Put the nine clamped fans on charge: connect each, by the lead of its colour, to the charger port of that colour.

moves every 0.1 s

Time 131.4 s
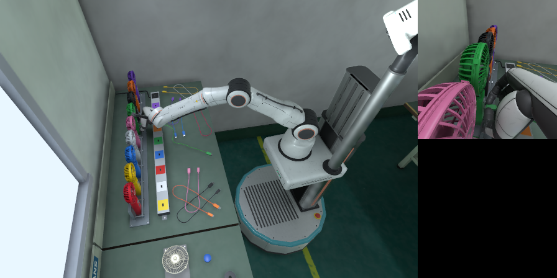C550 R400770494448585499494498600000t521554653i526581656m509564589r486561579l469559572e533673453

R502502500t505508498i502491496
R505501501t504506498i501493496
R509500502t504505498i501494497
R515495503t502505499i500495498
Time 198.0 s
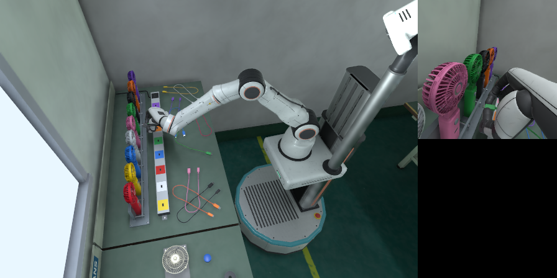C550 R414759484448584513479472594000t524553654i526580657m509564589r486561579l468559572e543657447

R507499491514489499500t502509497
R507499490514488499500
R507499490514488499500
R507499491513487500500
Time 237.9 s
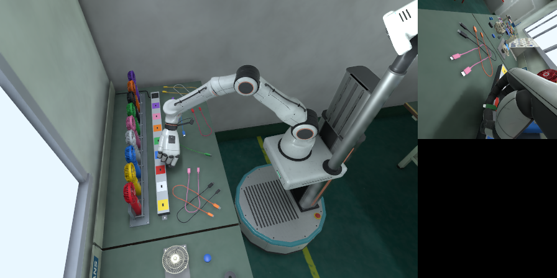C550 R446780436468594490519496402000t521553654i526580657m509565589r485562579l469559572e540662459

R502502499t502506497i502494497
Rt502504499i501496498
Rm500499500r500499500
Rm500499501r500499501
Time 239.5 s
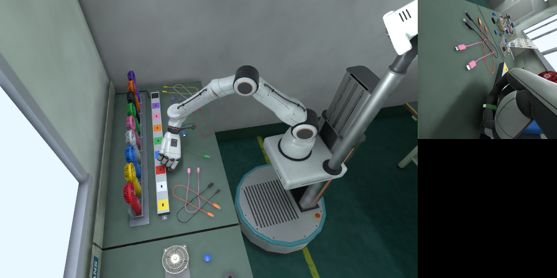C550 R444784435458590487519495402000t522553653i526581658m509564590r485561580l469559573e540663460

R501501500t501505498i501494497
R501501500t500502500i500498500l501500501
Rt500499500i500501500r500500501
Rt500499500
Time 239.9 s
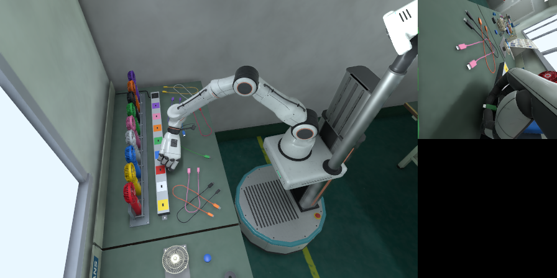C550 R444785435458590487520495402000t521551654i526581657m509564589r486561580l468559573e540663460

Rt500499499i499503500
Rt500498500
Ri499503501
Ri499503502
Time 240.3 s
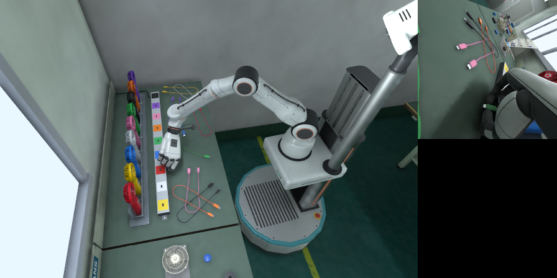C550 R444785435458590487520495402003t521549654i526582656m509564589r486561581l469559573e540663460

R501500500501500499500t500499500i499504502
R500498500501500495500
R499496499502499492500t500501500i499504502
R500496499501500494500
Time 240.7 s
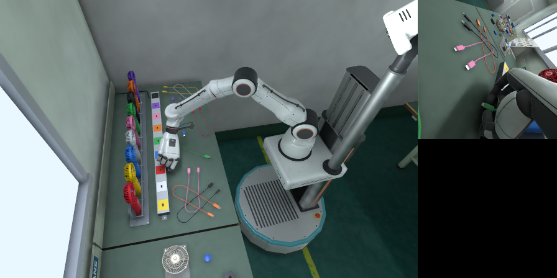C550 R444785435464592488520495402005t521548654i525586658m509564589r486561581l469559573e538665460

Rt500502499i500499499
Rt500502499
R500499500t503503500i501494498m499498516r500496513l501496512
Rt503503501i501493499
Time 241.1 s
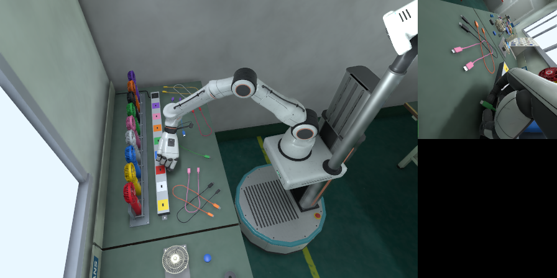C550 R444784435465593488519495402002t522550653i525585657m509562592r486559583l469558576e538665460

R501500500t502499501i500498499l501498509
Rt501504498i501495497m500501502r500501501l501500500
Rt501510495i502491494m500500496r500500496l501501496
Rt501514493i502487492r500500496
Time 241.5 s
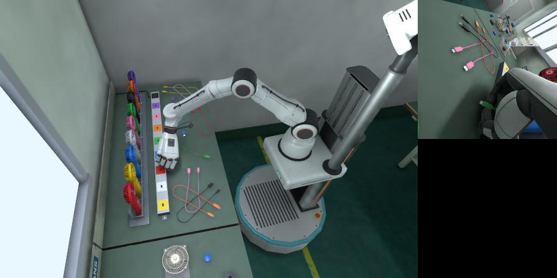C550 R444784435465593488519495402000t524552653i526581656m509561603r486557592l470556583e538665460

Rt501512495i502488494m500500495r500500496l501501496
Rt502510496i502489495m500500495r500500496l501501497
Rt501504499i500495499m500500496r500501496l501501497
Rt501506498i501493498m500500496r500501496l500501497
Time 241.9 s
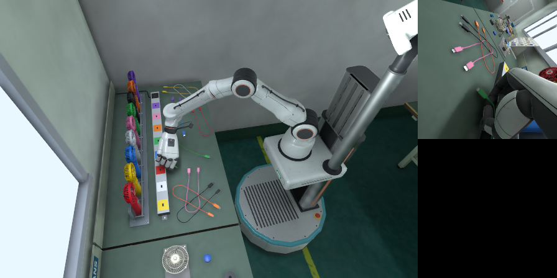C550 R444784435465593488519495402000t524558651i527575653m509561597r486557587l470557579e538665460

Rt500499503i499500503m500500509r500500508l500498507
Rt500501503i500499503
Ri500498502m500501509
Rt500504501i500495500
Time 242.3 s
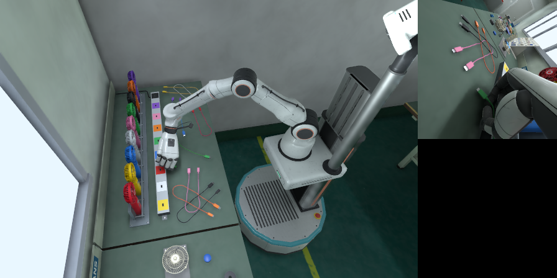C550 R444784435465593488519495402000t524557655i526576657m509561604r486557593l470555584e538665460

Rt501505500i501495499
Rt501506499i501495498
Rt501504498i501496497r500500499
Rt502509495i502490494m500500497r500500496l500501497
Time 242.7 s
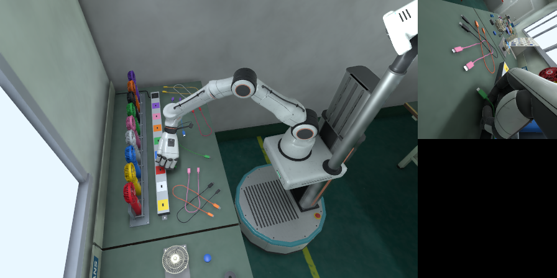C550 R444784435465593488519495402000t524558656i527575658m509562605r486557594l470555585e538665460

Rt502512493i502487492r500500497l501500497
Rt501506495i501493494m500499497r500500498
Rt501493498i500507498m500500501r500500501l501500501
Rt500484500i498517499m499500503r500500503l500500502
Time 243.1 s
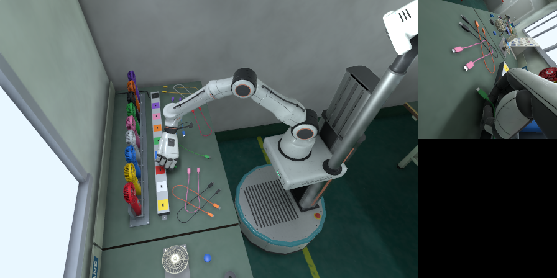C550 R444784435465593488519495402000t524558654i527575656m509561602r486557591l470555582e538665460

Rt500483502i498517501
Rt500488501
Ri499504500
hold
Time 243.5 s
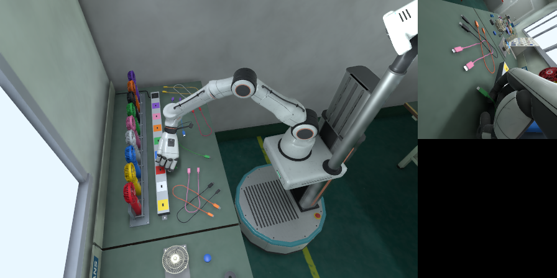C550 R444784435465593488519495402015t524541655i525592657m508562605r486557594l470555584e538665460

hold
hold
hold
R501497500
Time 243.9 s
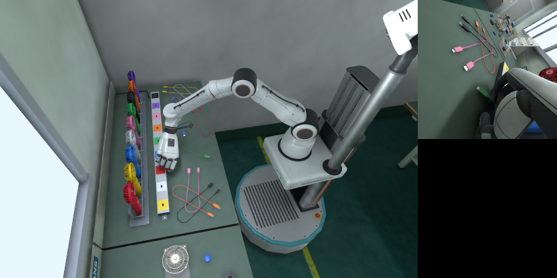C550 R444784435465593488519495402015t524541655i524592656m508562605r486557594l470555584e538665460

R501495500
R501491500
R501487500
R507482500
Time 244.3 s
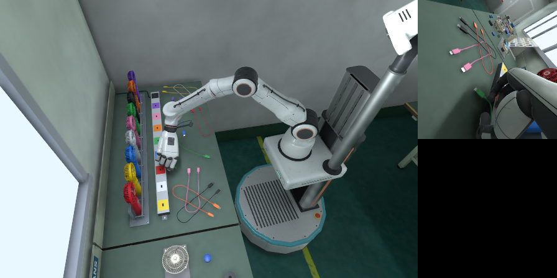C550 R444781435465593488519495402015t524541655i524592656m508562605r486557594l470555584e539663459

R514479500
R518477500
R517478500
R511486500
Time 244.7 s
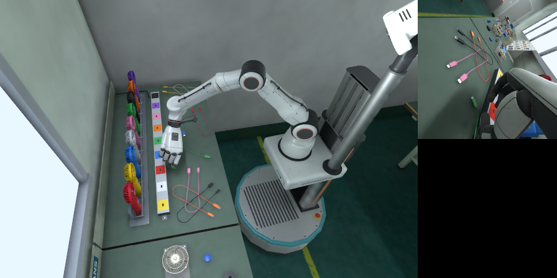C550 R450772436465593488519495402015t524541655i524592656m508562605r486557594l470555584e546654459

hold
R501500500
hold
Rt500505500i500498500
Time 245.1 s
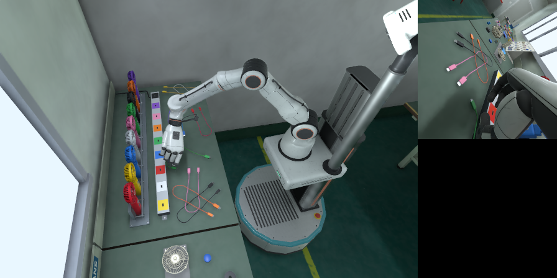C550 R451771436465593488519495402015t524541655i524592656m508562605r486557594l470555584e547654459

R498497498500501497500t500506500i501495500
R494496497500502494500
R492500496499504490500t500500499i500499499
R492504496498506486500t501507497i501493497m500500497r500500497l500501498
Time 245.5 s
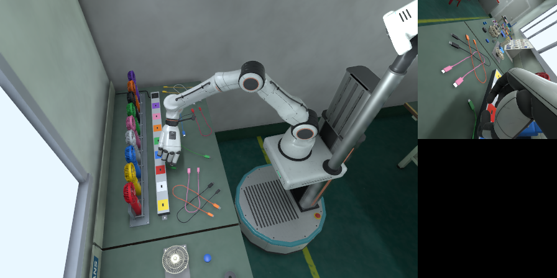C550 R450770435471595489517494402008t524546655i525589657m508561605r486557594l470555584e544657458

R492507496498507484500t500501500i500498500m500501500r499500500l500500501
R492508496497507484500t501504498i501494498m500500499r500500499l500500499
R493508497497506485500t499497502i499501502m500500502r500500502l500500501
R495507498498505487500r500500501
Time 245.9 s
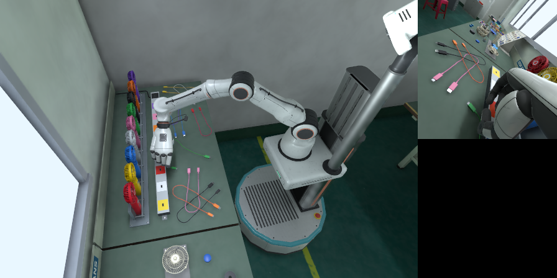C550 R447774433497599487503487401003t525549653i526585655m509561604r486557593l469555584e535670459

R496507498499504491500
R497508498499503494500
R499505499
R501502499
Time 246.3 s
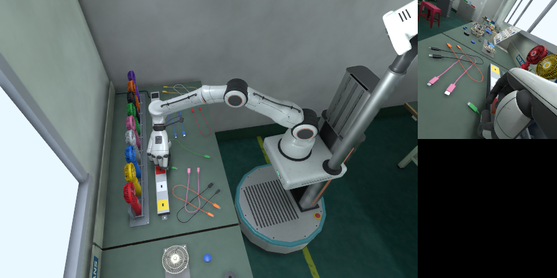C550 R446777432507599485498486401006t524547655i525587657m509561605r486557594l469556584e531678459

hold
R501499500
R501500500
R507507498500501500500
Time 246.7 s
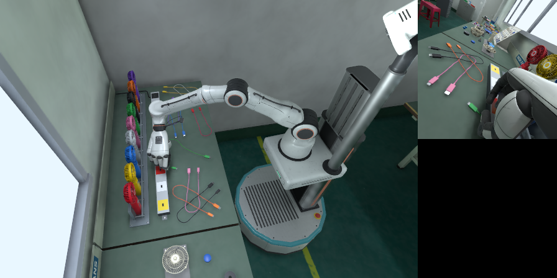C550 R446778432507599485497486401006t524547655i525587657m509561605r486557594l469556584e531678459

R514516497500502500500
R513517497
R508513498
R503508499
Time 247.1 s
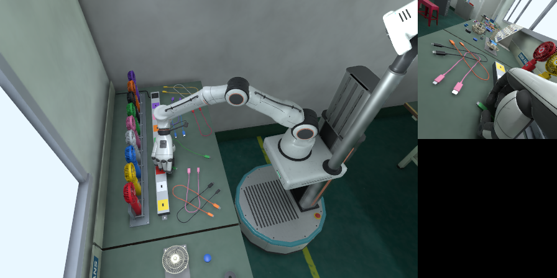C550 R451785431507599485496486401006t524547655i525587657m509561605r486557594l469556584e532676459

R501505500
R501502505i501500500l501500500
R502501510501500500500
R501501509505500500500
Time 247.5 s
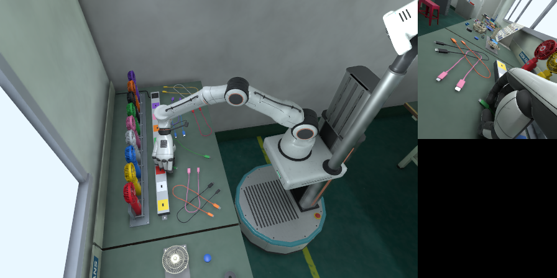C550 R451786433506599487496487401004t524549654i526587657m509561605r486557594l470556584e532676460

R501501505508500499500i499500499
R501501502506500499500
R501501501503500500500
hold
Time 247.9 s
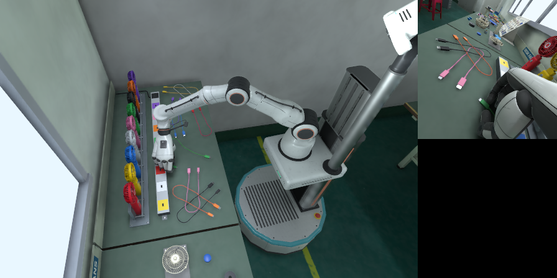C550 R451786434506600494496494400007t524547655i525587656m508562606r486557594l470556584e532675458

hold
Rm500501500
R501501500
R501499500
Rt500505500i500495500
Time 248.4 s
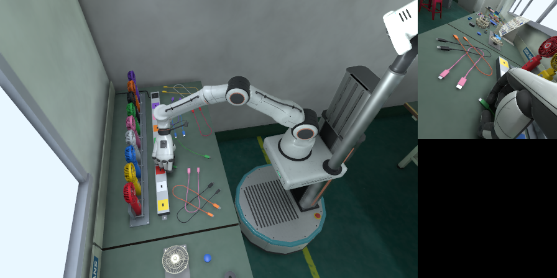C550 R451786434506600494496494400007t524546655i525587656m509562605r486557594l470556584e533674458

hold
R501499500i501495500
Rt500503500i501495500
Rt500503500i501495500
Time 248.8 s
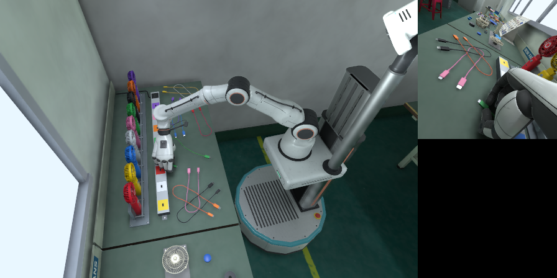C550 R451786434507600494496494400000t524551655i526582657m509562605r486557594l470556584e533674458

Rt501499499i500499499
Rt501501498i500498498m500500498r500500498l500500499
Rm500500495r500500496l500500496
Rt500503499i500497499r500500496
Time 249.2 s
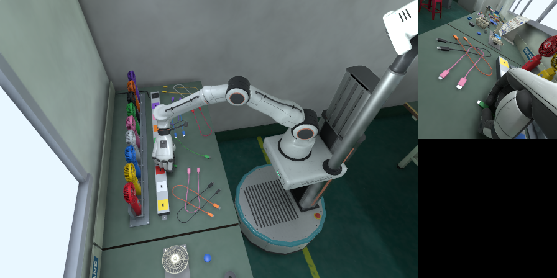C550 R451786434507600494496494400000t525551654i526581656m509562603r486557592l470556583e533674458

Rm500500495r500500496l501501496
Rm500500496r500500496l501501497
Rt500502500m500500496r500501496l500501497
Rt500501500i500499500m500500497
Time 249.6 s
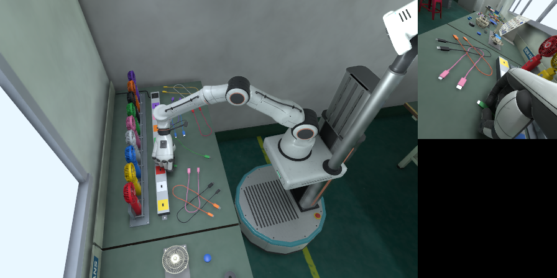C550 R451785434507600494496495400000t524552654i526580656m509563597r486557587l470557578e533674458

R501499500r500502498
R501497500
R501496500t500502499i500498499m500500501r500501500
hold
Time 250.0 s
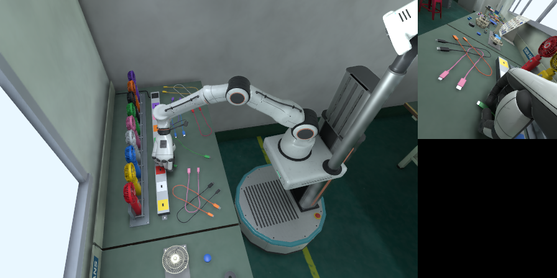C550 R451785434507600494496495400000t524552654i526580656m509563596r486559585l469557577e533674458

R501495500
R500489500
R500487500
R501492500
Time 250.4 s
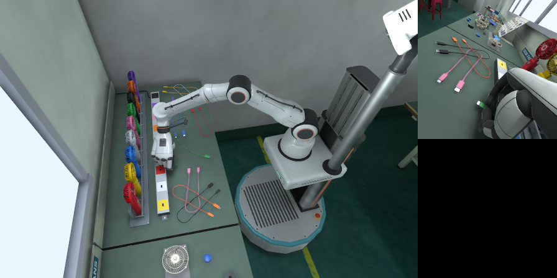C550 R451781434507600494496495400000t524552654i526580656m509562596r486559585l469557577e534672458

hold
hold
R501496499500498503500
R500493498500497507500
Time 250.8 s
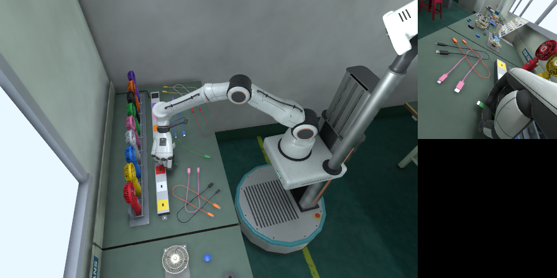C550 R451780434505600494497495400000t524552654i526580656m509562596r486559585l469557577e534671458

R500492497500495511500
R500493497499493514500
R500494497499492515500
R499494497499492516500
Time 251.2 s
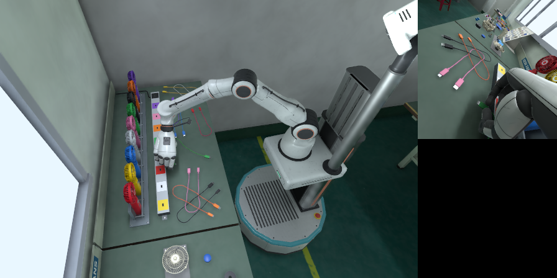C550 R449778433486599493508494400000t524552654i526580656m509562596r486559585l469557577e539664457

R499495496499493515500
R499496497499494512500
R499498497500496509500
R499500497500497506500
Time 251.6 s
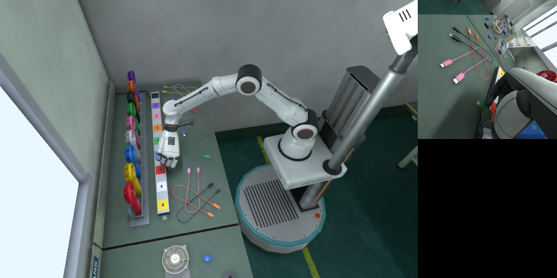C550 R447776431468594490517495402000t524552654i526580656m509562596r486559585l469557577e542659457

R500500498500498503500
hold
hold
hold
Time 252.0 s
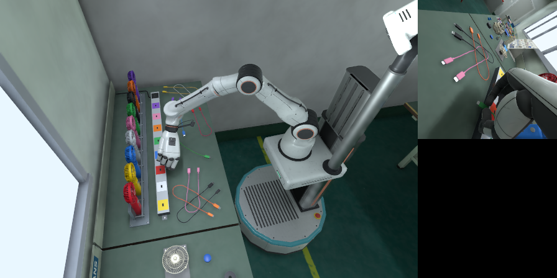C550 R447776431466593489519496402000t524552654i526580656m509562596r486559585l469557577e543658457

R497501500499500501500
R494502500
R496504500
R499504500
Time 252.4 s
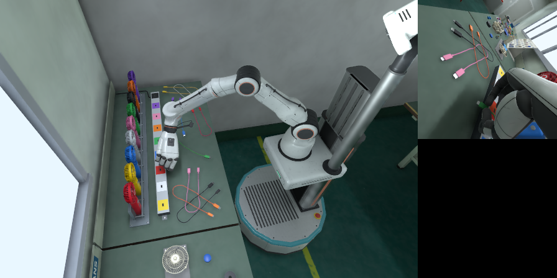C550 R445778431465593488519495402000t524552654i526580656m509562596r486559585l469557577e541660457

R501504500
R501504500
hold
hold
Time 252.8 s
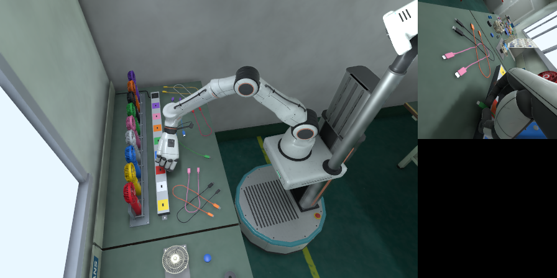C550 R445780431465593488519495402000t524552654i526580656m509562596r486559585l469557577e540661457

R500501500
R500503500
R500504499
R500504499t500502500
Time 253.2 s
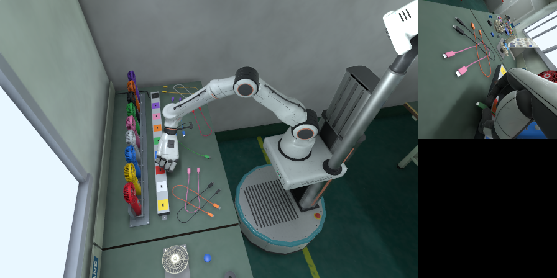C550 R444781431465593488519495402000t524552654i526580656m509562596r486559585l469557577e540662457

Rt500501500
hold
hold
R501503500i500499500
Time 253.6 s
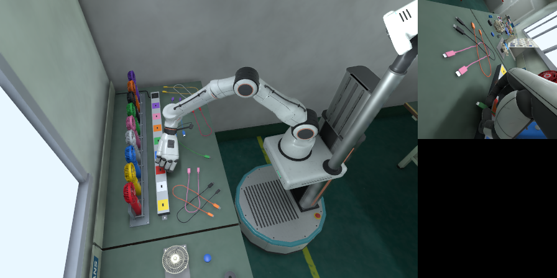C550 R444781431465593489519495402000t524552654i526580656m509562597r486559585l469557577e540662457

R501505500t500501500i500499500
R500507499t500499500i500501500
R500509499t500501500i500499499m500499509r500498508l501498507
Rt501504499i501496498m500499506r500499506l501499505
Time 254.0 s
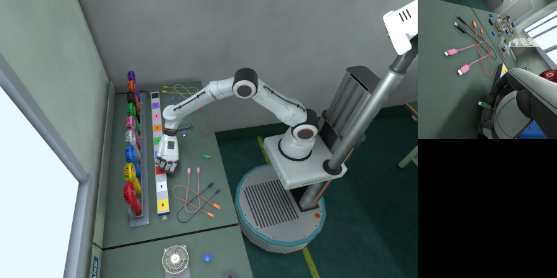C550 R444784431465593489519495402000t524551654i526582656m509561601r486557590l470556581e539663457

Ri501495498m500500502r500500502l501500502
R501500500t501505498i501494498m500501497r500501497l500501497
Rt500505498m500500496r500501496
Rt500506498i501494498m500500497l500500498
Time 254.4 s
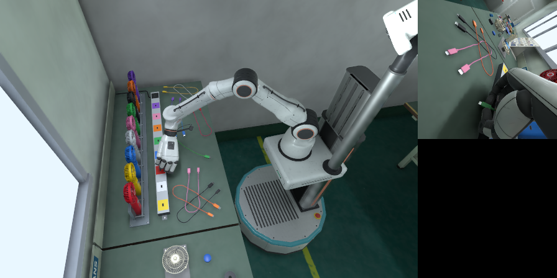C550 R444784431465593489519495402000t525552654i526581656m509562599r486558588l469556580e539664457

Ri501493497m500500497r499501497l501501498
Rt500507498m500501497
R502500500
R502499500t501508497i502492497m500500498r500500498l500500498
R503496500
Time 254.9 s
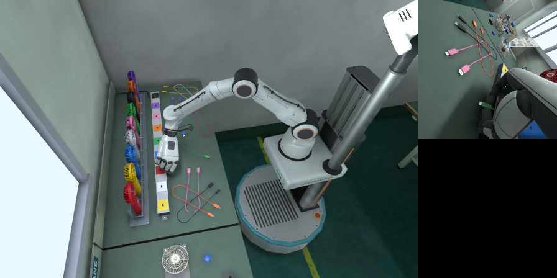C550 R444784431465593489519495402000t524552654i526581656m509563596r486559585l470557578e539663457

R505492501t501510496i501491495m500500498r500501498
R507485501t501508497i501492496m500501496r500501497l500501497
R507478502t501506498i501494497r500501497
R506472504499502502500m500501496r500501497l500501497
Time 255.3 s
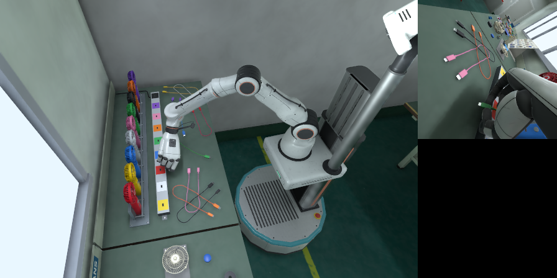C550 R446779431465593489519495402000t524552654i526580656m509563592r486559583l469558575e542659457

R502469507498504504500t501507497i501493497r500502498
R499473510494508504500r499502498l501501499
R498479512490512504500i501494497
R498486512488514503500t501508497i501492496
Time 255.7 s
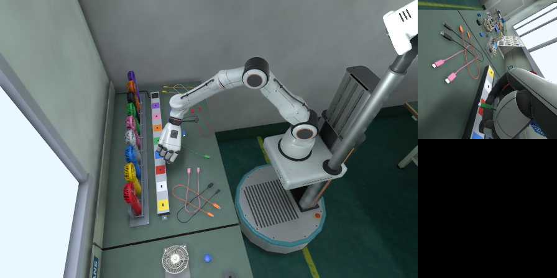C550 R446767434459590486510490401000t524552654i526580657m509564590r486561580l469559573e549652459

R497489511488515503500t502510496i502491495
R497492509489514503500t502511495i502489494
R497493509489515503500t502512494i502488493
R497494509489515503500t502514494i502487493r500500499
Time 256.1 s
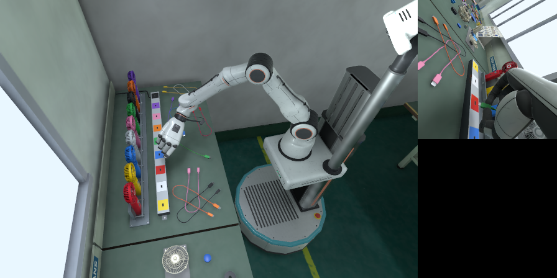C550 R444762439451585481486471405000t524553654i526580656m509564590r485561580l469559573e552649463

R497494510490515504500t503514494i503486493
R497494509491516503500
R497494509491516503500
R497494510492516503500
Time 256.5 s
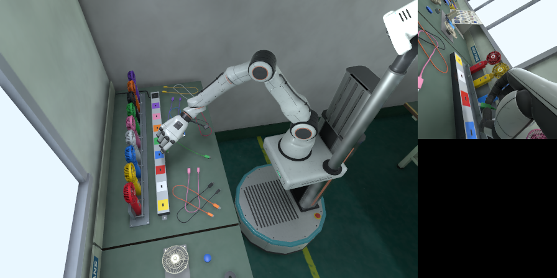C550 R442759443443580481466456417000t524553654i527580657m509564590r485561580l469559572e555647464

R497495511492517503500
R496495510493517503500
R495495510494517503500
R495495510494518503500
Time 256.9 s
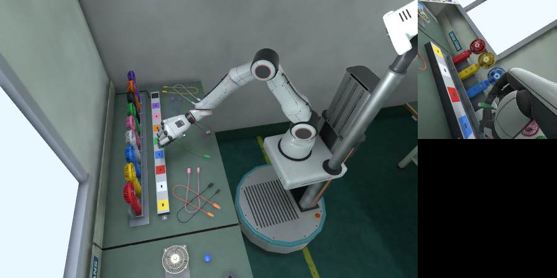C550 R439757449436576488448446434000t524553654i527580657m509564590r485561580l469559572e557645463

R495496511494518502500
R495496512495518502500
R494496512496518502500
R494496512497518502500
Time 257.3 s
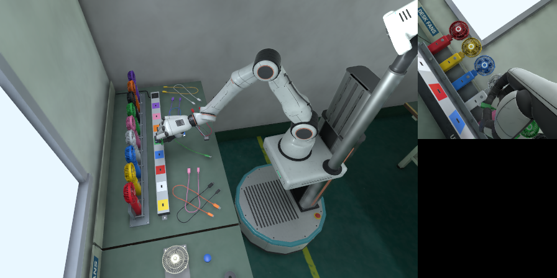C550 R436756455433574500434440456000t524553654i527580657m509564590r485561580l469559572e558644460

R494497512497518502500
R493497513497519501500
R492498513497519501500
R492497512497519501500
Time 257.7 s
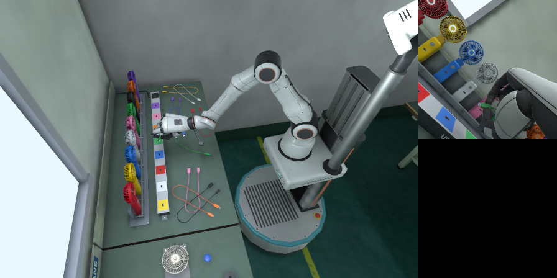C550 R433755462434573515425437479000t524553654i527580657m509564590r485561580l469559572e558643455

R493498512496519500500
R493498512496518500500
R492498513496518500500
R491498513495518500500
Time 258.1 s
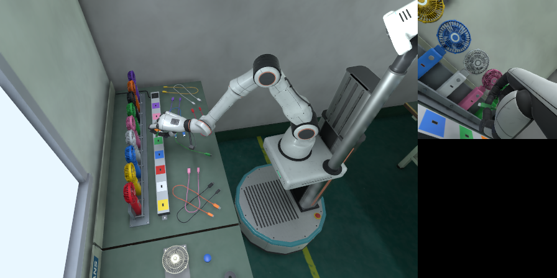C550 R430756468440575527423437505000t524553654i527580657m509564590r485561580l469559572e556644450

R492499512494518500500
R492499512493518500500
R492499512493517500500
R492499511492517500500
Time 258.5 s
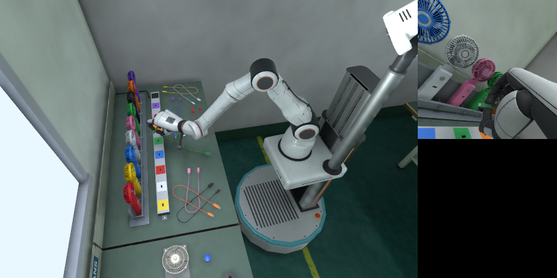C550 R427756474448579532426439529000t524553654i527580657m509564590r485561580l469559572e553646447

R492499512491517500500
R492500511490516500500
R492501511490515500500
R492500511489514501500
